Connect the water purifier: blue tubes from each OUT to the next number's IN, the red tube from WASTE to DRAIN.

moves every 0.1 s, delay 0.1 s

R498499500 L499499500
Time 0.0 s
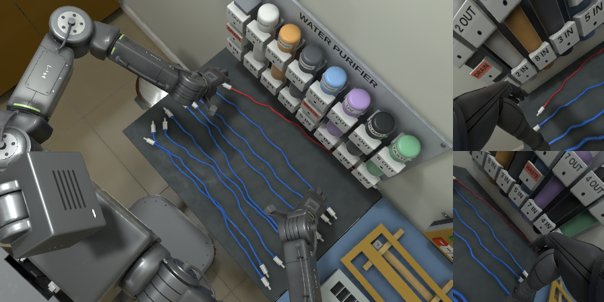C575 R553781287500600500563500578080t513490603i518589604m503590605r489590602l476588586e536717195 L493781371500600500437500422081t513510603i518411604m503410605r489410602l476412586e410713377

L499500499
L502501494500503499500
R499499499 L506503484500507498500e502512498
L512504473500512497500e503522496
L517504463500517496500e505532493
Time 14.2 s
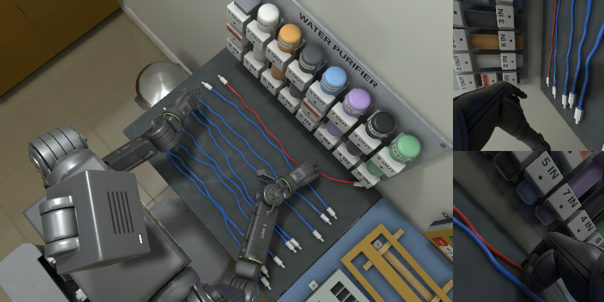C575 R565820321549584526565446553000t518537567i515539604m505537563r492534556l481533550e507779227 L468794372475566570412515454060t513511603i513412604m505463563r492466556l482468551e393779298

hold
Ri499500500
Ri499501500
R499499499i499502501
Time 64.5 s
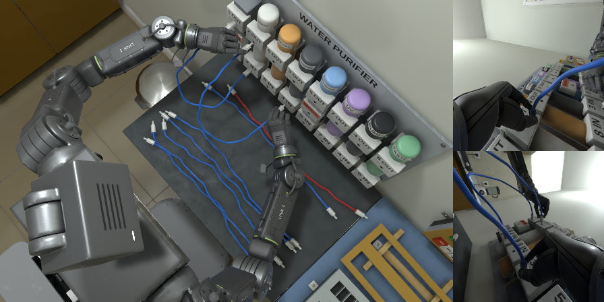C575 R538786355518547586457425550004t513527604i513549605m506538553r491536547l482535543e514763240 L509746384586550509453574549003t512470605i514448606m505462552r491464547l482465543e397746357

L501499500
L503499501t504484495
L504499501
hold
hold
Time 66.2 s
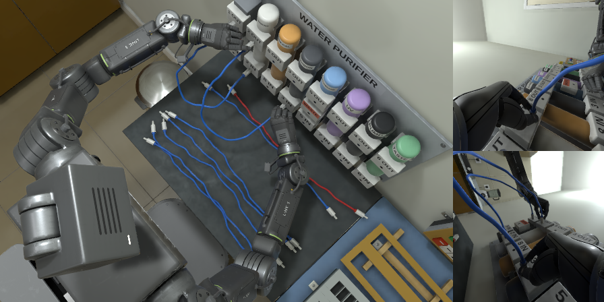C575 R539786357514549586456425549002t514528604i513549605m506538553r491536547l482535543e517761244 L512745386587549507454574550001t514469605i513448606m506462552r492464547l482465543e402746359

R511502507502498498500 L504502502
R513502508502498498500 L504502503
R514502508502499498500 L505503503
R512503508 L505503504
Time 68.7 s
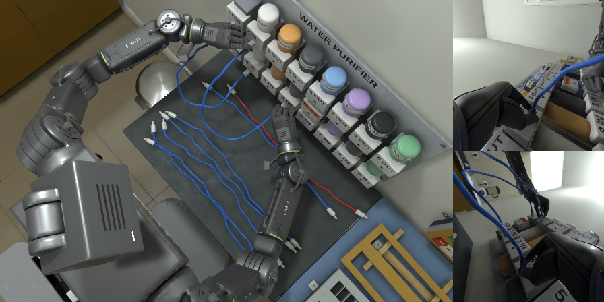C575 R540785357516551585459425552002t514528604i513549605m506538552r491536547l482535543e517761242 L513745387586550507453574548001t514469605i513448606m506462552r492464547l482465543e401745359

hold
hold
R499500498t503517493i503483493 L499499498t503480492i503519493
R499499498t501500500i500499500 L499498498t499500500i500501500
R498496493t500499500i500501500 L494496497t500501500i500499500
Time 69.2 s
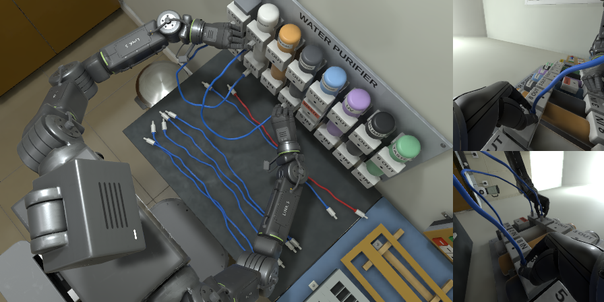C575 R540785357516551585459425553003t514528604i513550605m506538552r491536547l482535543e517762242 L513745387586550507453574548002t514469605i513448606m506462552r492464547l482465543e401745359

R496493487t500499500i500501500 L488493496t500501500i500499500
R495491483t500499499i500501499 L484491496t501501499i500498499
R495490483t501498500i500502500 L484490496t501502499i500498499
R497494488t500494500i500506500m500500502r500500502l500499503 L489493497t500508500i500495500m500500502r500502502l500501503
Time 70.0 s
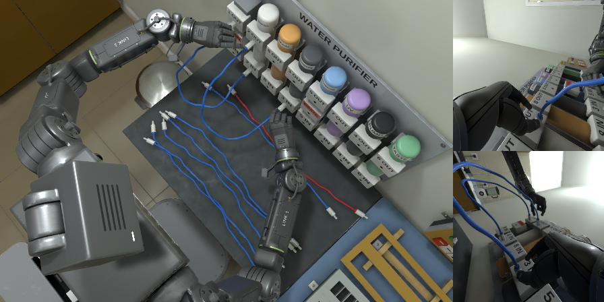C575 R538782352516551584459425553013t513521604i513557605m506537557r491535551l482534546e518762234 L507742386586551507453574548012t513478605i513442606m506463557r492466551l482466546e395743359

Rr500499504l500499502
Rm500500502l500500501 Lm500500502r500500502l500500501
R500498498m500500501l500500501 Ll500500501
R500498498 L500499498m500500502r500500502
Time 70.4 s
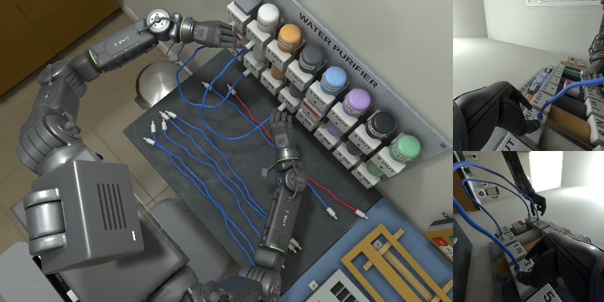C575 R538782352516551585459425553014t513521604i513558605m505537562r492534555l482532549e518762234 L507742386586551507453574548012t513478605i513443606m506463559r492466553l482468548e395743359

Rl500501501 Lm500500502r500500502l500500501
L499499498l500499501
Lm500500502
hold
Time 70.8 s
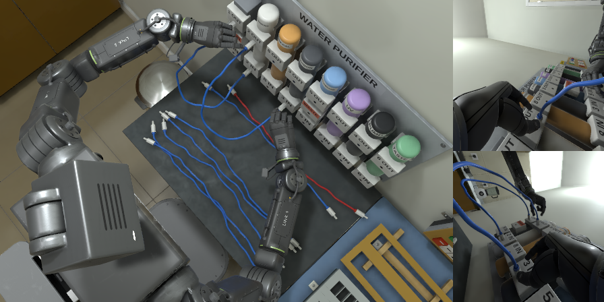C575 R538782351516551585459425553014t513521604i513558605m505537562r491534555l482533550e519762234 L507742386586551507453574548012t513478605i513443606m506463561r492466555l482468550e395743359

hold
R498498495501501499500 L496497496501499499500t500494500i501506500
R497496490501502498500 L492494494501498498500
R495494484502504497500 L485489490502497497500t500494500i500507500
R493492479503506496500 L480486487502496496500t500495500i500506500
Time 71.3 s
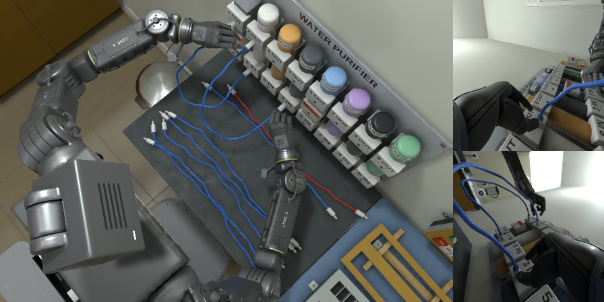C575 R538781350518550585459426553014t513521604i513558605m505537562r491534555l482533550e518763231 L505741385587549508453574548005t513473605i514448606m506463563r492466555l482467550e392743358

R491492475504507496500 L476485485502495496500t500496499i500505499
R491492475504506496500 L477485485502495496500t500491497i501509497m500500498r500500498l500500499e475502485
R494494483503504497500 L484489489t500498500i500501500m499500500r499500500l501500500e484502489
R498497491 L493494494501498498500r500500501e494503494
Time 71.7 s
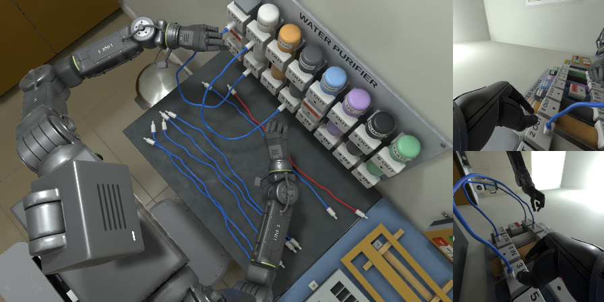C575 R535779343526546585460425553014t513521604i513558605m505537562r491534555l482533550e513765223 L498736381588546514454575547000t513468604i514455605m506463562r492466555l482467550e384743355

R500499498501501499500 L499499498m500500501r500500501l500500501e499501498
Li500499500
hold
R499499497 L498499497
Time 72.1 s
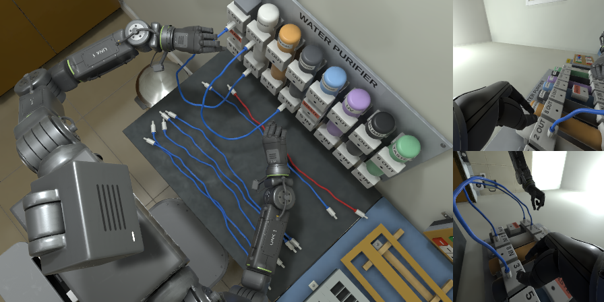C575 R535778341528545585459425553014t513521604i513558605m505537562r491534555l482533550e511766222 L496735380588544516454576547000t513468605i514453606m505463562r492466556l482467550e382743353

R498498493500501500500 L493500490
R497498488500503500500 L487502482499498499500
R496498481500505500500 L479504472499497498500
R495498475500507500500 L473505464498496498500
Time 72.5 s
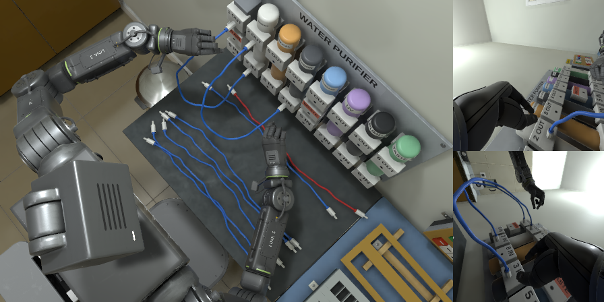C575 R534778339530545584460426554014t513521604i513558605m505537562r491534555l482533550e509766218 L493736377588544517454576546000t513468605i514453605m505463562r492466556l482467550e377744349

R494498468500509500500 L466507456498495498500
R494500464498511500500 L463511451498494499500
R496502460495515499500 L462518453499492501500e463502438
R499504460491517498500 L465524459500492504500e468498439
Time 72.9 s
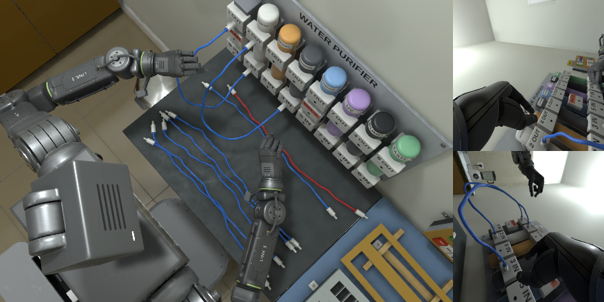C575 R533778327540546579467427559014t513521604i513558605m505537562r491534555l482533550e502767207 L481739362588542522452578541000t513468605i514453605m505463562r492466556l482467550e363744332

R502506462488518497500 L471529469500492507500
R505508465486518497500 L477531478501493509500
R506510468485518497500 L481533484501493510500
R507510470485518497500 L483533487501493510500
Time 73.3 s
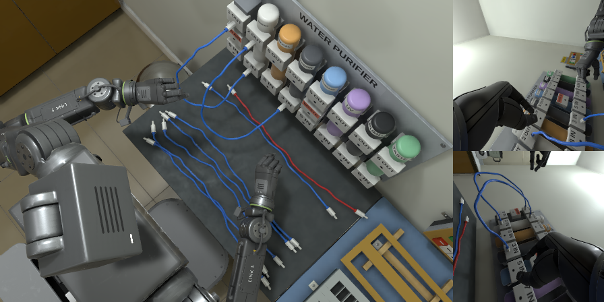C575 R534780313557555561480437575014t513521604i513558605m505537562r491534555l482533550e502762195 L471749352581549531442573536000t513468605i514453605m505463562r492466556l482467550e355742316

R507510471485518497500e505492486 L484533488501492510500
R507510471486518498500 L484533489501492511500
R509511472486518498500 L484534490501490512500
R511512473486519498500 L485535491501488512500
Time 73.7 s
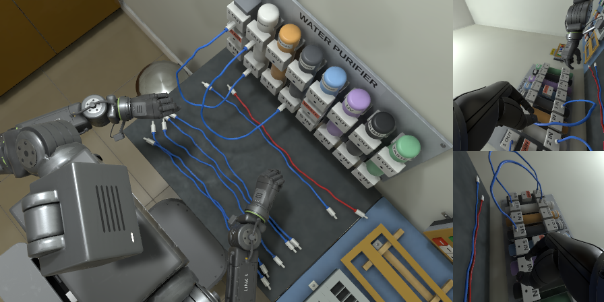C575 R537784302569562537496452588014t513521604i513558605m505537562r491534555l482533550e502760191 L465761348571558539430565530000t513468605i514453605m505463562r492466556l482467550e351737309

R514513476487519498500 L487535492501486512500
R517513477488520499500 L488535494501484512500
R519513480490519499500 L490533495501482512500
R520513484492518500500 L492531498502480512500
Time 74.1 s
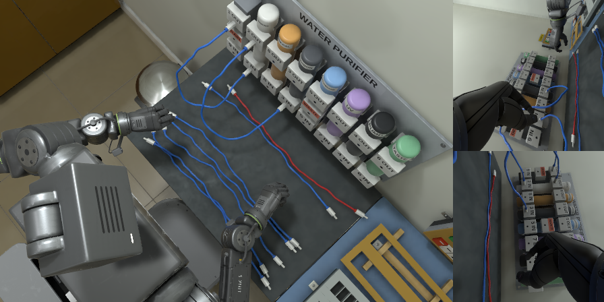C575 R541788294575564513514465593014t513521604i513558605m505537562r491534555l482533550e499761192 L460773346557566550419555519000t513468605i514453605m505463562r492466556l482467550e349735308

R520513488495516500500 L494529500501479512500e508509516
R521512491497514500500 L496528501501479511500e513518503
R521511493498513500500 L498526502501479511500
R522511494498513501500 L499524502501479510500
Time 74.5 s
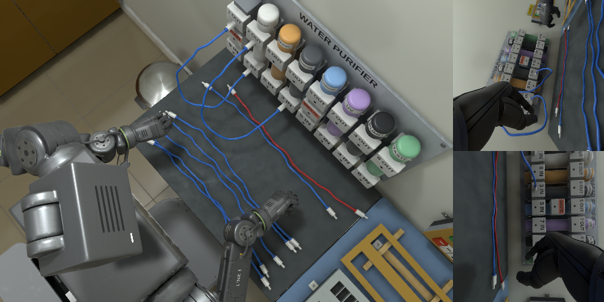C575 R549793288576565493532472590014t513521604i513558605m505537562r491534555l482533550e495764196 L457784346533571562410543499000t513468605i514453605m505463562r492466556l482467550e351738312

R522511494499513501500 L499523502501479510500
R522511494499513500500e502506517 L499523503501479510500
R521511494499512500500 L500523503501479510500
R521510495499512500500 L501523504501479509500
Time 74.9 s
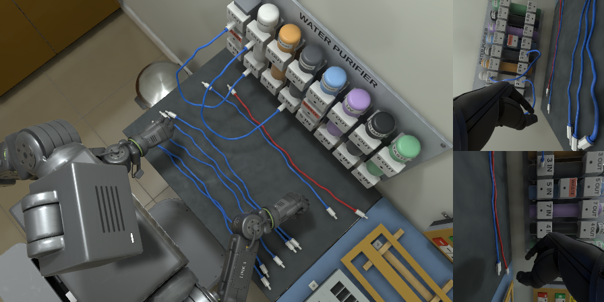C575 R556797285573565480547474584014t513521604i513558605m505537562r491534555l482533550e495766202 L456793348507572569409532475000t513468605i514453605m505463562r492466556l482467550e359748304

R521511495499512501500 L502523506501479509500
R522511496498513501500 L504523509501479509500
R522512497497513502500 L509524515500479510500e548528490
R523513499497513503500 L516523522499479510500e553529507
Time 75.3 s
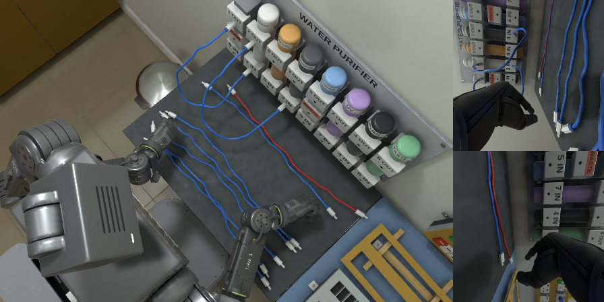C575 R564801283569565468559475577014t513521604i513558605m505537562r491534555l482533550e496768209 L455801350481571568415523452000t513468605i514453605m505463562r492466556l482467550e372758293

R523515502496512504500 L526521533498481510500e562528519
R522515506495511505500 L534518542497483509500e569525524
R519514509494509506500 L540514548497487507500
R515512509494507507500 L543510550496491505500
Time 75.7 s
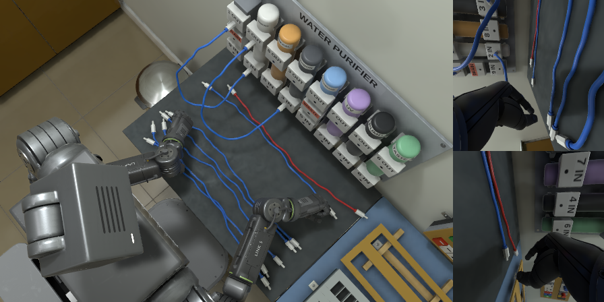C575 R572807283560566455571482568014t513521604i513558605m505537562r491534555l482533550e498769219 L463809360456567560427512433000t513468605i514453605m505463562r492466556l482467550e393768298

R512510509494505507500 L543506549496494504500
R510509509494504507500 L541504547496495503500
R508508508495503506500 L536503542496496502500
R507507507496503505500 L531503535497497502500
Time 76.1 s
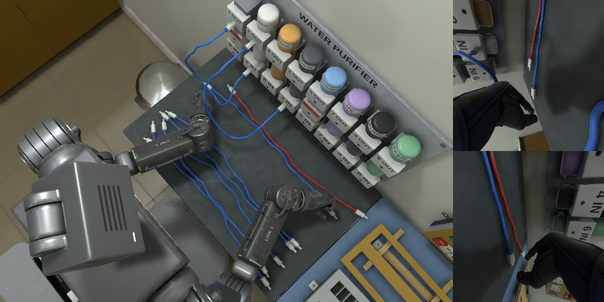C575 R577811286550567445577493563014t513521604i513558605m505537562r491534555l482533550e503769229 L478813378446567552434504425000t513468605i514453605m505463562r492466556l482467550e417771309

R505505505 L522502525498498501500
R503503503498502502500 L515500517
L507499508499500500500
L503499503
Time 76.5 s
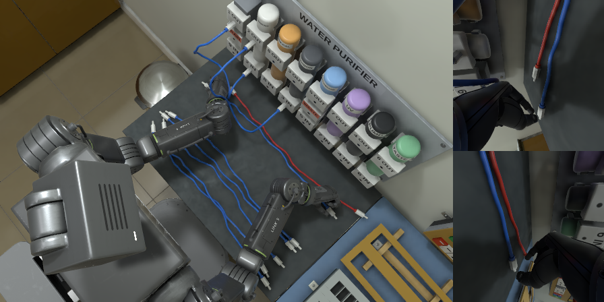C575 R579814288546567441579499561014t513521604i513558605m505537562r491534555l482533550e505767235 L487814388443567548436500423000t513468605i514453606m505463562r492466556l482467550e430768317

hold
hold
hold
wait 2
R499500501 L499499500
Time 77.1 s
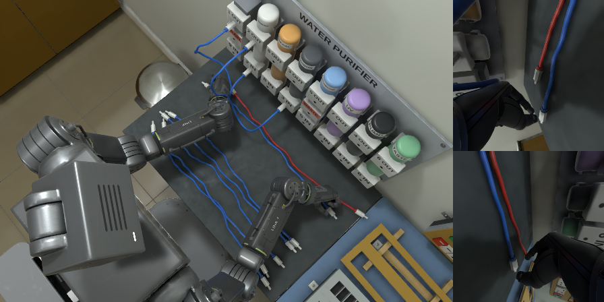C575 R579814288545567440580500560014t513521604i513558605m505537562r491534555l482533550e505767236 L488814389443567548436500423000t513468605i514453605m505463562r492466556l482467550e432768318

L499500501
hold
hold
hold
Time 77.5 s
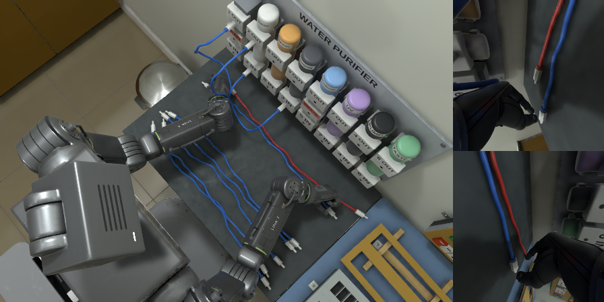C575 R579814289545567440580500560014t513521604i513558605m505537562r491534555l482533550e505767236 L488814390443567548436500423000t513468605i514453605m505463562r492466556l482467550e432767318

Lt500503500i500498500
L500500499t500508500i499492500
L500502499t500511500i499489500
R500500499 L500504499500499500500
R500504500 L499506499
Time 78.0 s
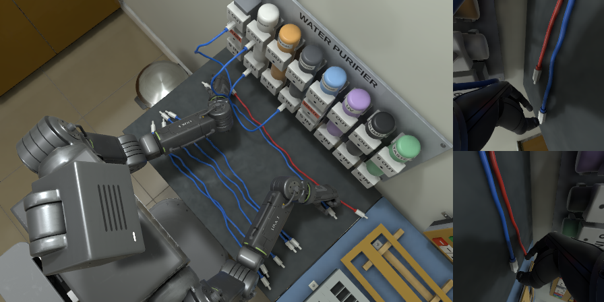C575 R579814289545567440580500560014t513521604i513558605m505537562r491534555l482533550e505767236 L488815389443567548436500423011t513477605i513444605m505463563r492466556l482467550e432767318

R500509500 L499507499
R499512501 L499508499
R499512500 L500508499
R499510500501499500500 L500507499
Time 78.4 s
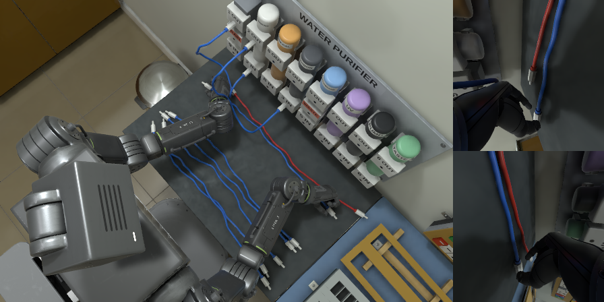C575 R579818289545567440580500560014t513521604i513558605m505537562r491534555l482533550e505767238 L488818389442567547436500423014t513479605i513442605m505463563r492466556l482467550e433767318

R499507500 L500506499
R499504500
R499501500500500500500
hold
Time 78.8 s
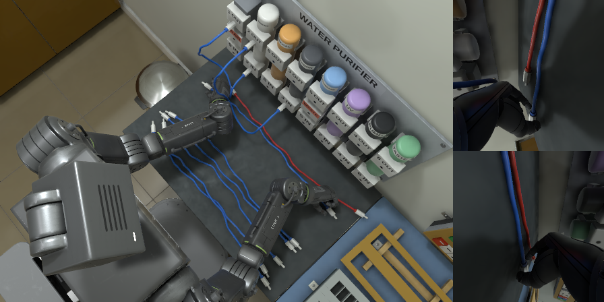C575 R579820289545567441579500561014t513521604i513558605m505537562r491534555l482533550e506767238 L488820389443567547436500423014t513479605i513442605m505463563r492466556l482467550e433767319

Lm499500500
hold
R500499499t500503500i500498500 Lt500496500i500503500
Rt500505500i500496500 L499499500t500494500i500506500
Lm501500500
Rt500504500i500495500 Lt500495500i500506500
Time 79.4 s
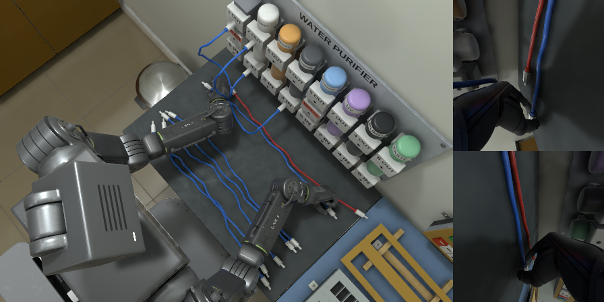C575 R579820289545567441579500561009t513525605i513555605m505537562r491534555l482533550e506767238 L488820389443567547436500423007t513475605i513447606m505463563r492466556l482467550e433767319

Rt500504500i500495500 Lt500495500i501506500
Rt500504500i500495500 Lt500499500
Ri500495500 Lt500494498i501507498m500500499l501500499
Rt500504499i500496499 Lt501488497i502512496m500500497r500500498l501500498
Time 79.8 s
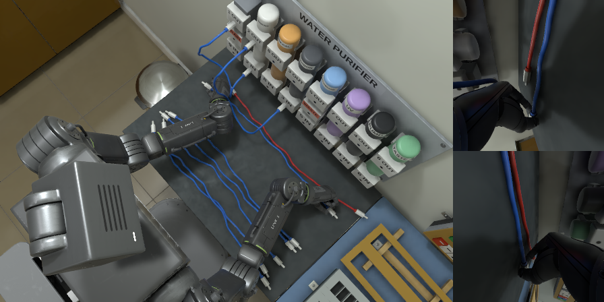C575 R579820289545567441579500561005t513527605i513552606m505537562r491534555l482533550e506767238 L488819389443567547436500423005t513474605i513449606m506463563r492466556l482467550e433767319

Rt500508497i501492497m500500498r500500498l501500499 Lt501484495i502515494
Rt501512495i502488495m500500497l501500498 Li502514495m500500497r500500497l501500498
Rt501512496i502489496r500500497 Lm500500497l500500498
Rt501513496i502488496m500500497l501500498 Lr500500498
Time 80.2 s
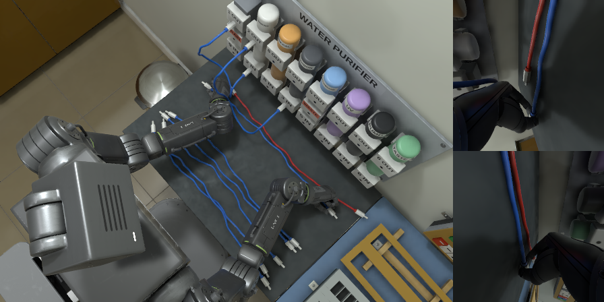C575 R579820289545567441579500561003t513528604i513550605m505537560r492534553l482533548e506767238 L488820389443567547436500423003t512472605i513450606m506463559r492466553l483467548e433767319

Rr500500498l501500498 Lm500500497r500500498l500500498
R499499499m500500497r500500498 L499499500t501487496i502512496r500500498
Rr500500498l500500498 Lt501491498i501509498m500500497r500500498l501499498
Lt501492498i501508498r500499498l500499498
Rm500500498r500500498l500500498 Lm500500499l500499499
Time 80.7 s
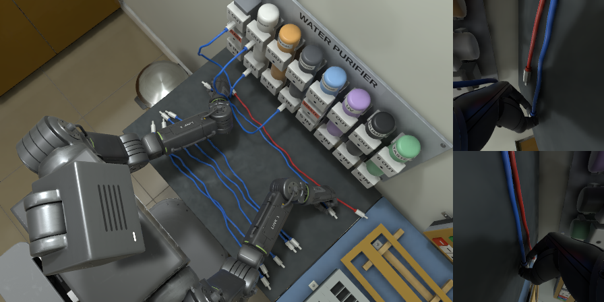C575 R579820289545567441579500561003t513528604i513551605m505537556r492533551l483533546e506767238 L488819390443567547436500423004t512473605i513450606m506463555r492467550l482466545e433767319

Lm500500501
Lr500499500
Rm500500498r500501498l500501499
R499498499 L499498499
R499492499 L498494498
R498486498 L496488496
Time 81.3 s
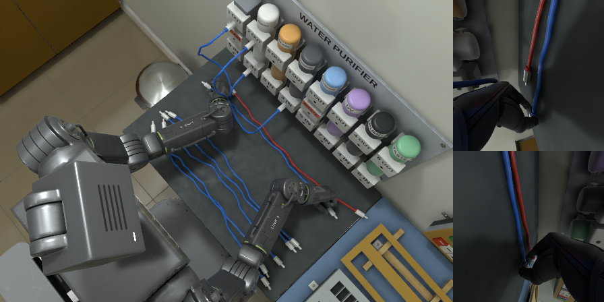C575 R579819289545567441579500561003t513528604i513551605m505537553r492534548l482534544e505767237 L488819389443567547436500423004t512473605i513450606m506463556r492465549l482466545e433767319

R497481497501499499500 L491483490501500499500
R496479496502499498500 L484481482502501498500
R495482494503498496500 L474484470503503497500t501490497i502510497
R493486493504497494500 L466488460504504496500t501489497i502511496e450508472
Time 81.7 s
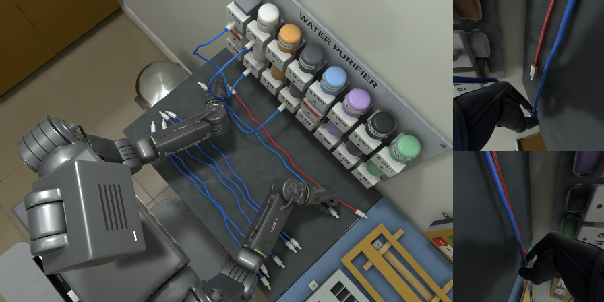C575 R578812288547567443579497562003t513528604i513551605m505537553r492534548l482534543e504768233 L483813384445567549435503424004t512473605i513450606m506463556r492465549l482466545e424770313

R492490493505496493500 L461492454505504496500t501488497i502512496m500500499r499499499l500500499
R491491492506495492500 L458493451506505495500t501486496i502513495m500500498l500499499
R488489490507494492500 L457492450507506494500t501485495i502514495r500499498
R484483486509492491500 L458489450509508492500i502515495m500499498l500499499
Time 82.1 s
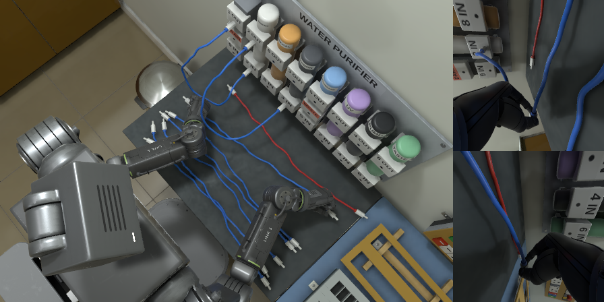C575 R576809286557566451574486566003t513528604i513551605m505537553r492534548l482534543e501769225 L469810368453567557431512429003t512472605i513450606m506463554r491464548l482465544e403770301

R478474480510489491500 L461485455510509490500t502485495
R473467475511487491500t501512497m500501499r500501499l500501499e488493439 L467481461511511487500
R471462473511486491500 L476478467512512486500
R471461474510485491500 L485478471512512485500
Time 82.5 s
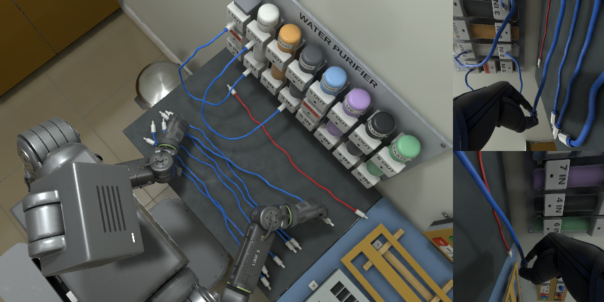C575 R567798279570565469561469573003t513528605i513551605m505538553r492535547l482535543e496767205 L458804354471565571426531441004t512472605i513450606m506462553r492464547l482465543e381763294

R475463478509485492500 L497479470511512485500
R480465482508484493500t502512496r499501500 L509480467511513485500e481490504
R485469488507484495500 L522481463510513485500e495498504
R490471492507483496500 L533483460510513484500
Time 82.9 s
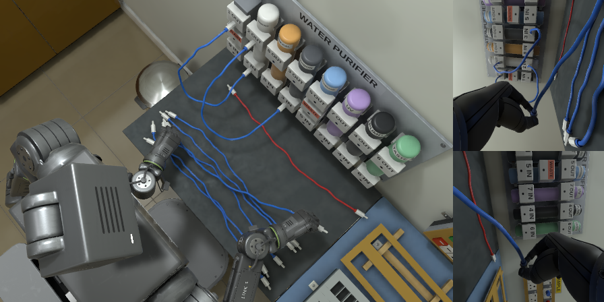C575 R560785272579561490543457579003t513528605i513551605m505538552r491536547l482535543e495759186 L460796342494558581425552458004t512472605i513450606m506462553r492464547l482465543e373759295

R493473496506483497500 L540484459508514485500
R496473498506482497500 L544486460507516486500
R498472500506481499500e525467471 L546488463505517488500
R500471502506479500500e530464473 L546490466503519490500
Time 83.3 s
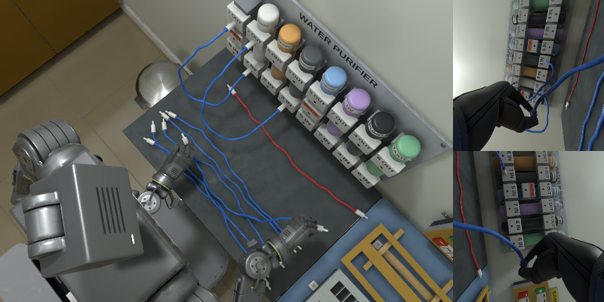C575 R558777272581558509526450583003t513528605i513551605m505538552r491536547l482535543e499752177 L473791330515550585429566473004t512472605i513450606m506462553r492464547l482465543e377761295

R502472504506478502500e531462477 L545492471501521493500
R504473505505478502500e528464481 L543494475499522496500
R505472506505479503500e525467486 L541495480498522498500
R506473507505479504500e521472490 L540496483497522500500
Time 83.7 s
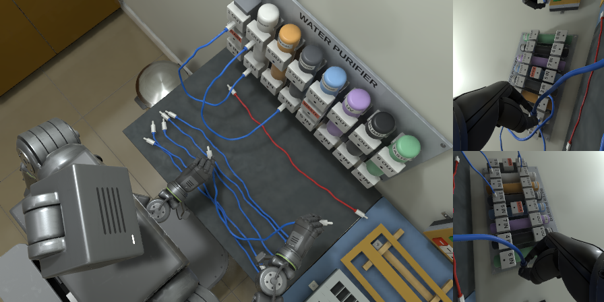C575 R559767274574558534505445583003t513528605i513551605m505538552r491536547l482535543e509739169 L490788319539547579431571491004t512472605i513450606m506462553r492464547l482465543e384764298

R507473507505479504500e515479493 L539497485497523501500
R507473508505478504500 L539497485497523501500
R507473508505478504500 L539498486497523501500
R508473508505478504500 L539497486496523501500
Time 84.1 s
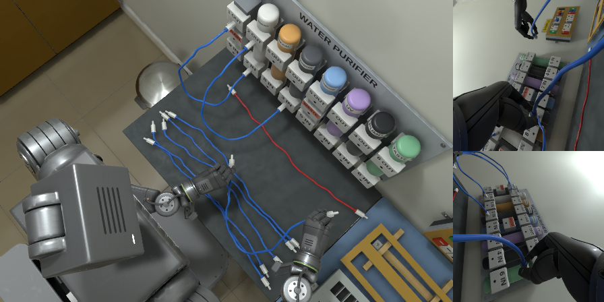C575 R561757277559559556486440578003t513528605i513551605m505538552r491536547l482535543e516731166 L504787313557550565430571507004t512472605i513450606m506462553r492464547l482465543e389767303

R508474508505479505500 L539497486496523501500
R508474508505479505500 L540497487496523501500
R509475509505479504500 L541498490497523501500
R511476510505479504500 L543498494497523501500
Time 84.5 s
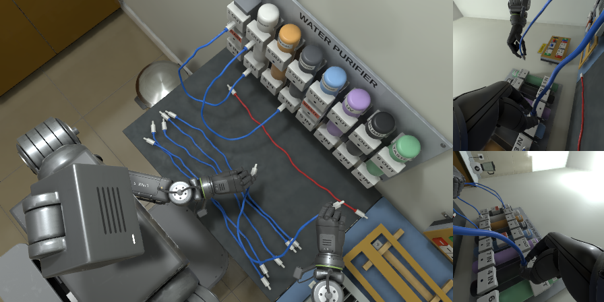C575 R564748280538558572471434569003t513528605i513551605m505538552r491536547l482535543e519731168 L519786307572553545433571523004t512472605i513450606m506462553r492464547l482465543e398769309

R515480512505481504500 L546498502497523501500
R518484514504483504500 L548498511498523501500
R523491516503486503500 L549499524499522501500
R527497517503490502500e524512536 L548499535499520501500
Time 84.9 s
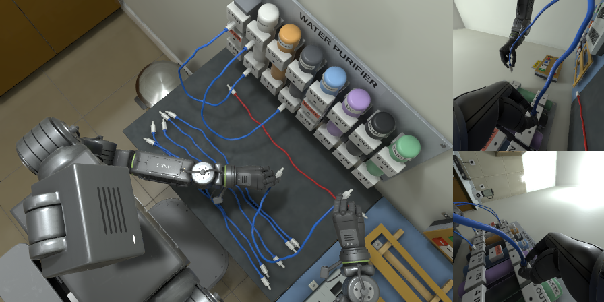C575 R570741286516555582458428556003t513528605i513551605m505538552r491536547l482535543e531734179 L538785308581555520442570541004t512472605i513450606m506462553r492464547l482465543e416769321

R529502518502493501500e521514538 L545499540499516501500
R529505519502496501500e519512539 L541498538500513500500
R526507518501497500500e517508536 L534498532500510500500
R522507516501498500500 L527498526500508500500
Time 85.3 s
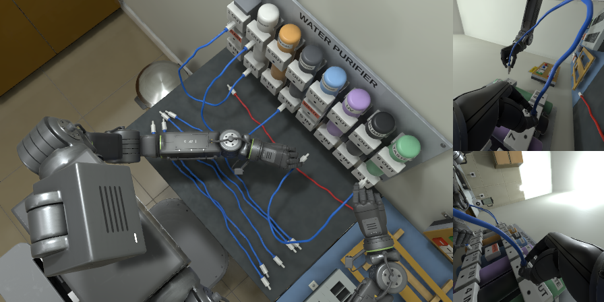C575 R580743292509553584456426551003t513528605i513551605m505538552r491536547l482535543e536737189 L553785319583555506449570550004t512472605i513450606m506462553r492464547l482465543e430767324

R515505512500499500500 L518498519
R509503508 L511498512500503500500
R503501504 L505498506
hold
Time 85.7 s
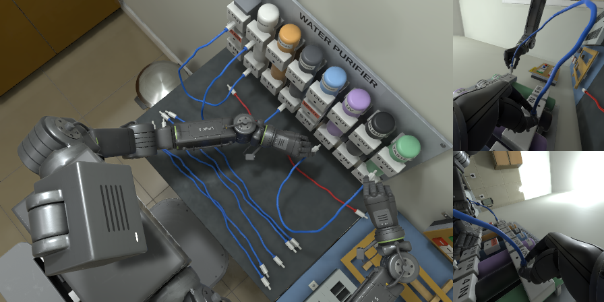C575 R586745296507553585455426550003t513528605i513551605m505538552r491536547l482535543e541739198 L560785325583555501453570553004t512472605i513450606m506462553r492464547l482465543e441762327

R499499500500500500500
hold
hold
R498499500
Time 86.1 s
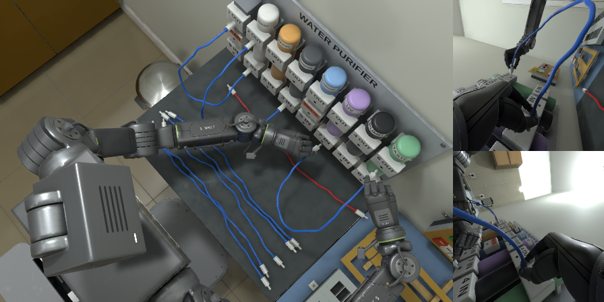C575 R586745296507553585455426550003t513528605i513551605m505538552r491536547l482535543e541739199 L560785326583556501452570553004t512472605i513450606m506462553r492464547l482465543e442762327

hold
L498499500
hold
L497500501
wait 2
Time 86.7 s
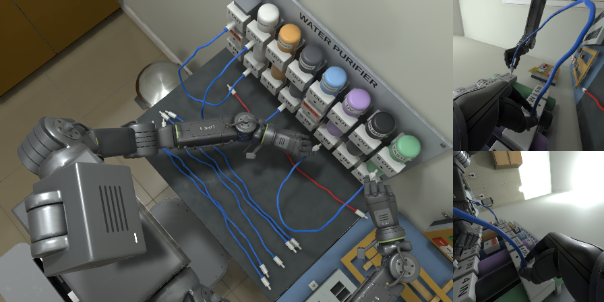C575 R586745296507553585455426550003t513528605i513551605m505538552r491536547l482535543e541739199 L560785326583556501452570553004t512472605i513450606m506462553r492464547l482465543e441762327

L499499500
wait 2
R499499501500502499500 L499499500501498499500
R500499503501504499500 L499499501502497498500
R500499504501506499500 L499499501503496497500
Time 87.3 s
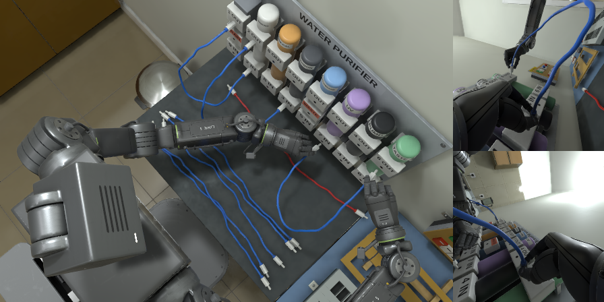C575 R586745296509553585456426551003t513528605i513551605m505538552r491536547l482535543e540739198 L560785326583555502452570553004t512472605i513450606m506462553r492464547l482465543e441762326

R501498504501507499500 L499499501503496497500
R502499505501506499500 L501499502502497498500
R503499505501504499500 L502499503501498498500
R503500505 L503499504
